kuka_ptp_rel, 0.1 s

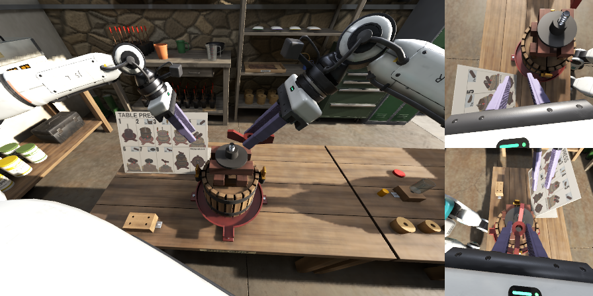R joints 93 15 -74 82 -69 79 -36, 449 94 358, -14 55 -82, 97 24 -1, 34. L joints 98 75 -89 108 -76 75 -24, 469 304 288, 23 -34 -91, -83 -56 0, 43. Torso joints 344. Base. Camera 145 34 616, 65 30 -70, 42 -91 0

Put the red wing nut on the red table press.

R: PTP_REL {A1 0.14, A2 -2.86, A3 0.03, A4 -3.09, A5 0.36, A6 0.85, A7 -2.45}
R: GRIP(0.7)
L: PTP_REL {A1 0.02, A2 -0.05, A3 0.01, A4 0.01, A5 -0.02, A6 0.02, A7 0.06}
